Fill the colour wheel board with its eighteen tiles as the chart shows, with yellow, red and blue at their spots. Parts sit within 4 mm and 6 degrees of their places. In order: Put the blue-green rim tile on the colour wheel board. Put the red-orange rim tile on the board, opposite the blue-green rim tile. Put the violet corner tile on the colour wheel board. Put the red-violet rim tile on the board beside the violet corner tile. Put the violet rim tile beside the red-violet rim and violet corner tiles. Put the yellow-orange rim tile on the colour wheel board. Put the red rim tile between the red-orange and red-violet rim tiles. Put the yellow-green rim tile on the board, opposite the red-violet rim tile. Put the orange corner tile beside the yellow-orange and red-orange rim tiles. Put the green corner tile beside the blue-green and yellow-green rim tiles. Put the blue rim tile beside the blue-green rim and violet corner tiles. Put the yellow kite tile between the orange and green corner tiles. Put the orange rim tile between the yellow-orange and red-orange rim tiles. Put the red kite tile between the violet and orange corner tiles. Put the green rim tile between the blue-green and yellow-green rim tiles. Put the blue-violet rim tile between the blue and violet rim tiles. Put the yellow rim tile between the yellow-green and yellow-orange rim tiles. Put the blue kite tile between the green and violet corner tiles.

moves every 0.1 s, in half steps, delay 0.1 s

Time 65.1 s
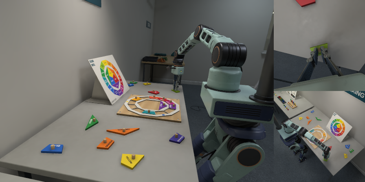C518 R587603602500600500467500594012e600494524

hold
R500494500
R500466500
R495436496
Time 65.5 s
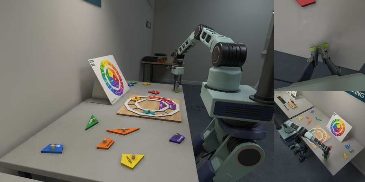C518 R587602602500600500467500594011e600494524

R484426482
R469440465501500498500
R450458447
R436474430501502498500
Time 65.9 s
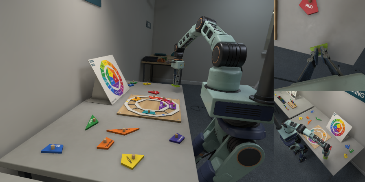C518 R583589599500600501467499594011e599481520

R424488416501502498500e470432460
R416496409501500498500e465442461
R412500405501500498500e456448459
R413500404501502498500e450456460
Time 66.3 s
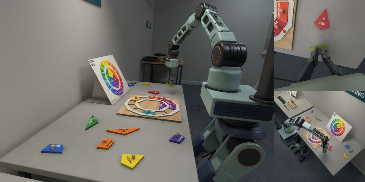C518 R567585581502600503468497595011e593466511

R413500404501502498500e450460460
R413500404
R412500403500500497500
R413500404501502498500
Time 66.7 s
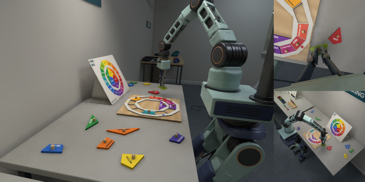C518 R549585560503600505469496595011e582456502

R412500405501502498500
R415500405501500498500
R415500405501500498500
R413502404501500498500
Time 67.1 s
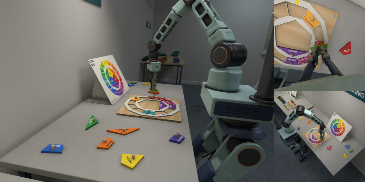C518 R532585542505600507469495595011e569452492

R413508404501502498500
R413514407501502498500
R420518412
R428518421501500498500
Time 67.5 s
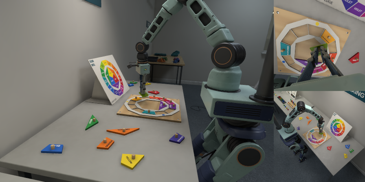C518 R513587521507599508470494595011e556451482

R440514434
R453512449
R468510466502500501500
R481506482
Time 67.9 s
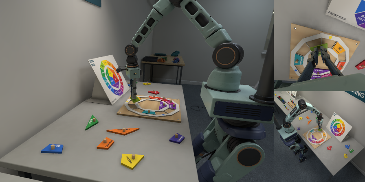C518 R497590504508599510470493595011e545454476

R492502491
hold
hold
hold
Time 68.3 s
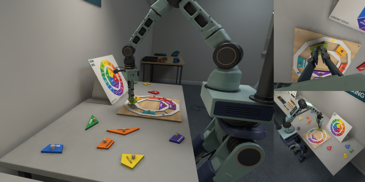C518 R495591501508599510470492595011e544455474

R503516497
R504530495500502500500
R503530497
R501522498
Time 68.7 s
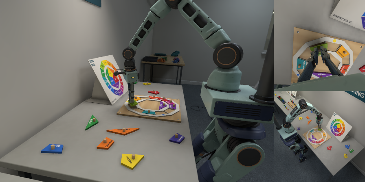C518 R495595501508599510471493596011e542457474

R500516500
R498512499
R497506495
R498502490496500502500
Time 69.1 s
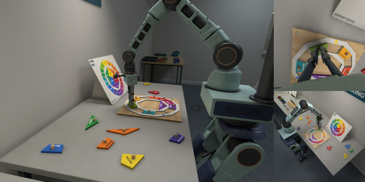C518 R495599500508599510471493596011e540459475

R501504493492500507500
R502506501487500510500
R503508503487500510500
R503508505489500507521
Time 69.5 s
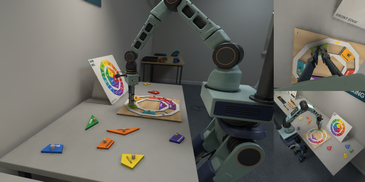C518 R495599500503600503472498596011e543459479

R502502504493500505500
R502498501
hold
R500498500
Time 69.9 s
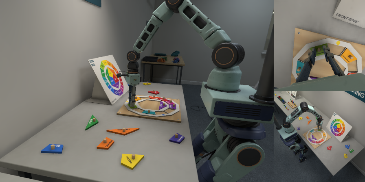C518 R496600500500600499471500596033e546459483

hold
hold
hold
hold
R501482498
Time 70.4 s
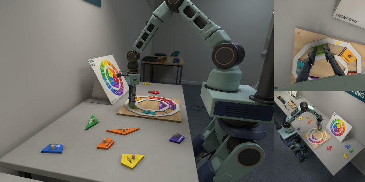C518 R496600500500600500472500596032e546459483

R499466494500498500500
R498460477500482500500
R494466459500466500500
R492478434500454500500
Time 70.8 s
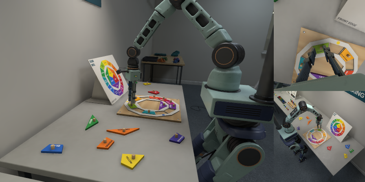C518 R496594498500600500466500594032e549455481

R489488412501446498500
R486494393501442498500
R485498385500442500500
R485502382500442500500
